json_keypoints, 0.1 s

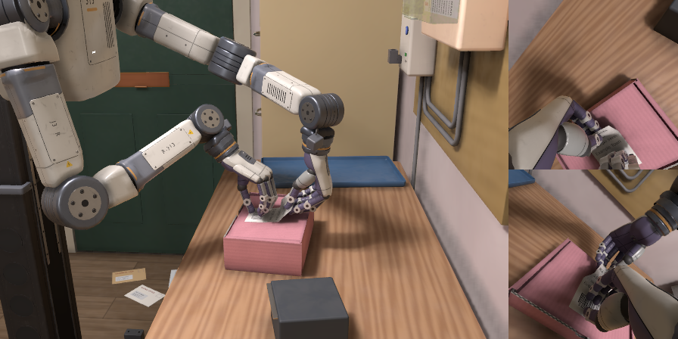R 453 -17 858, 3 -5 -100, 99 -10 4, 10, tips 15 34 124, 21 59 125, 4 60 125, -12 61 122, -28 63 109. L 532 -36 871, -68 9 -72, -72 3 69, 0, tips 15 -40 125, 22 -51 126, 4 -53 125, -12 -47 122, -27 -49 109. Base. Camera 569 -1084 1331, -11 94 -34, 99 10 -2
{"right": {"points": [448.6, -10.8, 977.8, 437.5, -15.2, 857.4, 467.6, -18.3, 858.6], "thumb": [14.7, 34.4, 124.4], "index": [21.2, 59.5, 125.3], "middle": [4.2, 59.8, 125.0], "ring": [-12.2, 61.2, 121.5], "little": [-27.8, 62.6, 109.1]}, "left": {"points": [613.8, -47.2, 958.1, 524.4, -35.8, 878.2, 538.9, -36.3, 864.4], "thumb": [15.5, -40.4, 124.6], "index": [21.8, -51.4, 125.8], "middle": [4.0, -53.0, 125.1], "ring": [-12.5, -46.9, 121.9], "little": [-27.2, -48.7, 108.9]}, "base": [0.0, 0.0, 0.000]}

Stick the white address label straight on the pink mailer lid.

{"right": {"points": [448.9, -10.7, 970.7, 434.8, -15.4, 850.3, 469.6, -18.9, 851.5], "thumb": [15.3, 31.1, 124.7], "index": [21.4, 63.7, 126.1], "middle": [4.2, 61.3, 125.0], "ring": [-12.2, 62.2, 121.5], "little": [-27.8, 64.2, 109.1]}, "left": {"points": [614.9, -47.4, 957.6, 525.4, -36.0, 877.9, 539.9, -36.5, 864.0], "thumb": [17.4, -52.9, 120.4], "index": [20.4, -43.1, 122.8], "middle": [4.1, -49.3, 123.5], "ring": [-12.4, -46.7, 121.9]}, "base": [-0.2, -0.1, 0.000]}
